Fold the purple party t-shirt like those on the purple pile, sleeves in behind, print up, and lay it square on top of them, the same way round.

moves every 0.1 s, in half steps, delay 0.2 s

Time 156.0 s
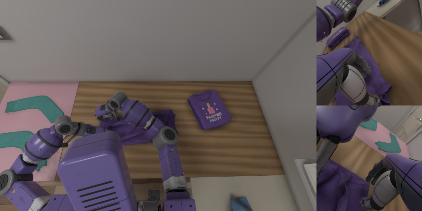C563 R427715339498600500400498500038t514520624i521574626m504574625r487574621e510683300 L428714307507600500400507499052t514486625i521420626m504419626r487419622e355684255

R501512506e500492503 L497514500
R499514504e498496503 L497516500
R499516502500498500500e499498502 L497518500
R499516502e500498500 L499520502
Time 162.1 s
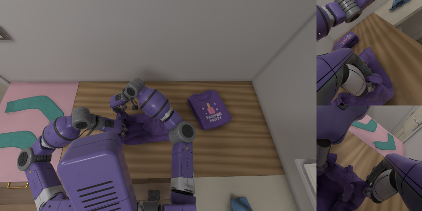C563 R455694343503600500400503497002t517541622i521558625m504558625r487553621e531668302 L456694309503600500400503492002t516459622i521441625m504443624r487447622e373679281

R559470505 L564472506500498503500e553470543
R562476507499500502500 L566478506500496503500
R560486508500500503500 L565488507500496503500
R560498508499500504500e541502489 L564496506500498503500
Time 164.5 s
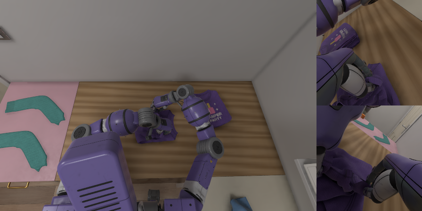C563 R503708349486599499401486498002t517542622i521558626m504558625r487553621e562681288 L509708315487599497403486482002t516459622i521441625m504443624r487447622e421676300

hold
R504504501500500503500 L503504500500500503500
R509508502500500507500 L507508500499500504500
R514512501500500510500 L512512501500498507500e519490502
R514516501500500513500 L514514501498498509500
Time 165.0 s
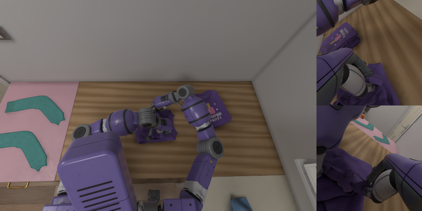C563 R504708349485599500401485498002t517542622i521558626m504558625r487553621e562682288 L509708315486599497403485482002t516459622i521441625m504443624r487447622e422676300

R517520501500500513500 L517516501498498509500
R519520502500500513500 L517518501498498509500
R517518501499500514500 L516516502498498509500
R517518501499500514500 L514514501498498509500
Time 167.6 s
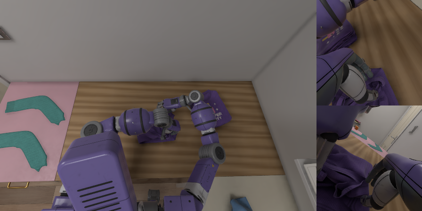C563 R512713349467594499406467498031t515524624i521570625m504570625r487570621e565688284 L518710316476597494406476478031t515476624i521430625m504430625r487429622e434664301

R507484498500500493500e507482500 L498462496505488491500t500501500i500499500m500499500r500499500e477466500
R507482500e503484502 L486458492503484490500e464474500
R506482502499500494500 L475458486504480488500t500503500i500497500m500498500r500498500e454476500
R504480501500500493500 L463458482504478488500t500502500
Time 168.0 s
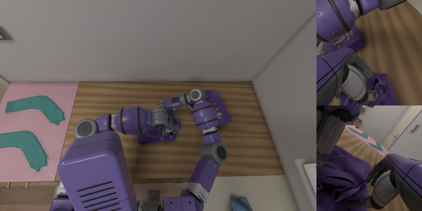C563 R514710349471596499404471498031t515524624i521570625m504570625r487570621e566684284 L518701314484599495407483469033t515477624i521430625m504429625r487429622e430657301

R504478501500500493500 L453458476504478488500t500503500m500498500r500498500
R503476502500500493500 L447464474506478489500i500498500m500498500r500498500
R499476504500500493500t500499500i500501500m500501500r500501500 L444468475506476489500t500503500i500498500m500498500r500498500
R499476504500498493500 L444476475506474489500i500498500m500498500r500498500
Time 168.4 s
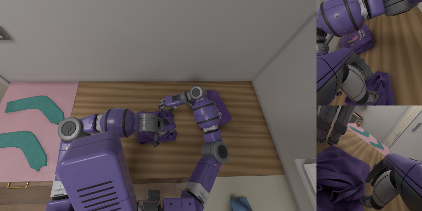C563 R515705350476597499403476498031t515524624i521570625m504570625r487570621e566681285 L509692310493600498412493453038t515480624i521427625m504427625r487426622e416652300

R500476507500498493500t500498500i500502500m500502500r500502500 L446484479503472492500t500502500i500498500m500498500r500498500
R501474508500500493500 L446490481501470496500t500502500i500498500m500498500r500498500e457482484
R503474510500500493500t500497500i500502500m500502500r500502500 L447494484498468499500t500502500i500498500m500498500r500498500e459478484
R503476510499498492500 L445494486500468500500t500502500i500498500m500498500r500498500
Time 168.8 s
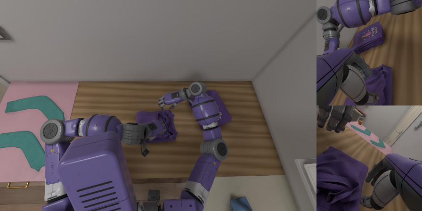C563 R515700351481598500402481497034t515523624i521571625m504572625r487572621e564677288 L497688305500600500424501435043t515482624i521424625m504424625r487424622e403649297

R500476510500498493500t500497500i500503500m500503500r500503500 L444494487499468502500t500502500i500498500m500498500r500498500
R498482509500500493500i500502500 L446498489499470502500
R503480510500500493500t501498500i500503500m500503500r500503500 L447496490499470502500t501502500i500498500m500498500r500498500
R501480508500498493500t501498500 L449496491499472502500
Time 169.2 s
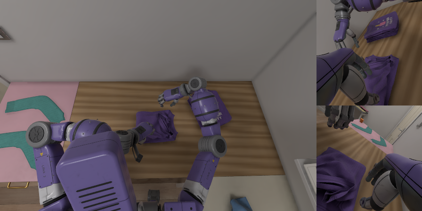C563 R516695353486599499401486496040t514520624i521574625m504574625r487575621e561672290 L485687302501600500441500419047t514484624i521422625m504422626r487422622e395646293

R498484506500498493500t500497500i500502500m500502500r501502500 L448498493499474502500t500502500
R495486506500498493500i500502500m500502500r501502500 L451498495500476500500t500501500
R494488508500496493500t500497500i500502500m500502500r500502500 L455498496502478501500t500501500i500499500m500499500r500499500e473490482
R491488508502496494500t500497500i500503500m500502500r500503500 L458498496500480503500e476486482
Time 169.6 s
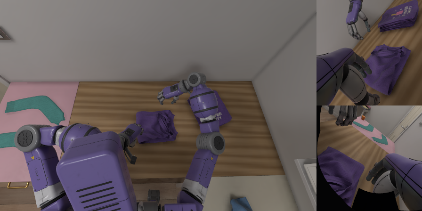C563 R516692355492600499400492495045t515517624i521577625m504577625r488577621e558668293 L474687301501600500459500409050t515486624i521421625m504421626r487420622e388645290

R490492507501498496500m500502500 L462500496499482502500t500501500
R491492505501498496500t500498500i500502500m500502500r500502500 L468500498500484500500
R494494505 L474500498500488500500
R498496503500500497500i500501500r500501500 L486500499
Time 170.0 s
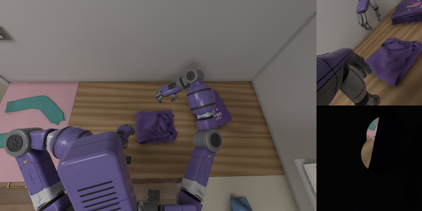C563 R514689356495600500400495493050t515514624i521579625m504579625r488580621e554666295 L466687300500600500472500404052t515486624i521420625m504420626r487420622e383643286

hold
R500500500 L500500500
hold
B500500501
B499498511
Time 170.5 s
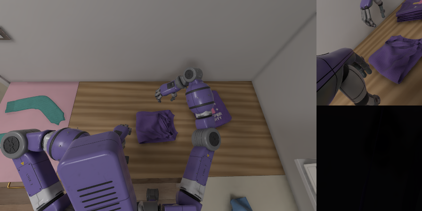C563 R514689357497600500400497493051t515514624i521580625m504580625r488581621e553665295 L464687300500600500475500403052t515487624i521420625m504420626r487420622e382643285

B498495528
B497492544
B496491553
B496491553
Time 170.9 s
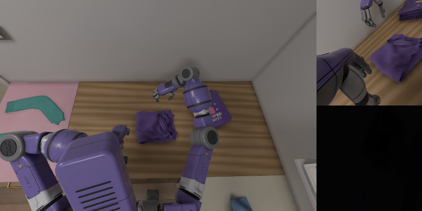C563 R506689358497600499401497487051t515514624i521580625m504580625r488581621e548665300 L460687299500600500480500402052t515487624i521420625m504420626r487420622e378643278

B497492544
B498495526
hold
hold
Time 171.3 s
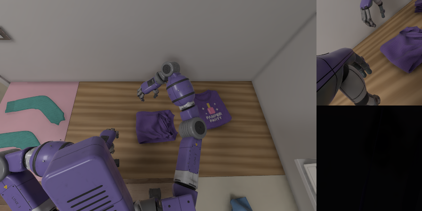C563 R487689360497600499404497473051t515514624i521580625m504580625r488581621e537665308 L450686295500600500494500400052t515487624i521420625m504420626r487420622e372643264

hold
hold
hold
R498502499 L504500501500494500500
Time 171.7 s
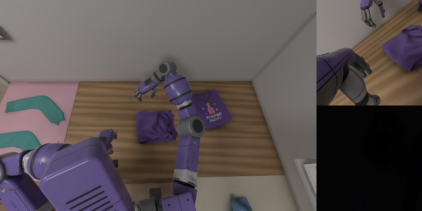C563 R486689360497600499404497473051t515514624i521580625m504580625r488581621e538665308 L449687295500600500494500400052t515487624i521420625m504420626r487420622e372643264

R495506496498502499500 L509502505501488498500i500499500r500499500
R495508494 L514504508501484498500
R495508494498502499500i500499500r500499500 L515504509498482499500t500501500m500499500
R493510492500502497500 L517504508498478499500
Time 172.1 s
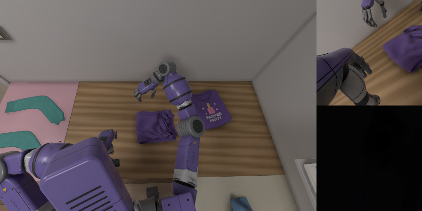C563 R486690359497600498404497473051t515514624i521580625m504580625r488581621e538666308 L451687295501600501500501400052t515487624i521420625m504420626r487419622e375643266

R492512491498502496500t500501500 L520506507501476498500i500499500r500499500
R493514490497504498500m500499500 L521508511501474498500t500501500
R492514491497504498500 L523510513501470498500m500499500
R492516491497504498500 L524512511501470498500e548488527
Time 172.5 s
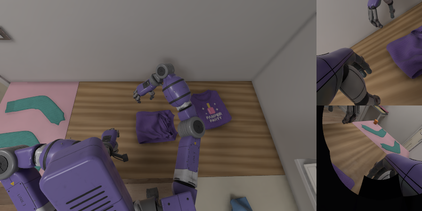C563 R484692357499600497403499475051t515514624i521579625m504580625r488580621e539668307 L455688297502600501517500402054t515487624i521419625m504419626r487418622e383641272

R490516490r500499500 L524514511501468496500t500501500i500499500e548478519
R491518488498504496500i500499500 L525516514501466496500e552470515
R491518488498504496500 L525516514500466497500e557472514
R491518488497504498500 L526518512501466498500e555484517
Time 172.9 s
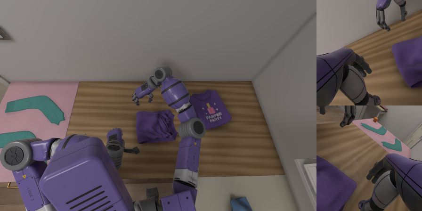C563 R482695355501600495403500478050t515514624i521579625m504579625r488580621e540670307 L460691300504600502540500409055t515488624i521418625m504418626r487418622e394636277

R491518488497504498500t500501500 L525520514501464498500r500499500
R490520490497504498500m500499500 L525520514500464497500
R490520490498504496500 L525520514501466496500e550498513
R491520488498504496500 L525522514501470496500e549484505
